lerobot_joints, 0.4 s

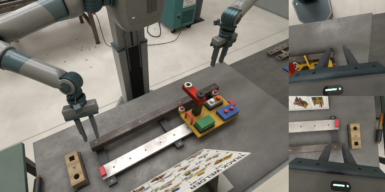R joints 63 85 -90 126 -130 60 69, 467 -487 143, 34 -9 -94, -26 -97 -1, 40. L joints 90 59 -111 134 75 -75 75, 424 282 178, 0 0 -100, 4 100 0, 50. Torso joints 830. Base. Camera 926 -448 835, -58 30 -76, 51 86 -5
{"right_j1.pos": 62.9, "right_j2.pos": 84.9, "right_j3.pos": -90.3, "right_j4.pos": 126.5, "right_j5.pos": -129.5, "right_j6.pos": 60.3, "right_j7.pos": 68.8, "right_grip.pos": 31, "left_j1.pos": 89.7, "left_j2.pos": 58.9, "left_j3.pos": -110.9, "left_j4.pos": 133.9, "left_j5.pos": 74.6, "left_j6.pos": -75.1, "left_j7.pos": 75.0, "left_grip.pos": 39, "t1.pos": 830.1, "forward.pos": 0.0, "left.pos": 0.0, "turn_left.pos": 0.0}

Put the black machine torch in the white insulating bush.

{"right_j1.pos": 58.0, "right_j2.pos": 92.2, "right_j3.pos": -91.6, "right_j4.pos": 114.5, "right_j5.pos": -128.6, "right_j6.pos": 42.2, "right_j7.pos": 56.4, "right_grip.pos": 31, "left_j1.pos": 89.7, "left_j2.pos": 58.8, "left_j3.pos": -110.9, "left_j4.pos": 133.9, "left_j5.pos": 74.6, "left_j6.pos": -75.1, "left_j7.pos": 75.0, "left_grip.pos": 39, "t1.pos": 830.1, "forward.pos": 0.0, "left.pos": -0.1, "turn_left.pos": 0.0}
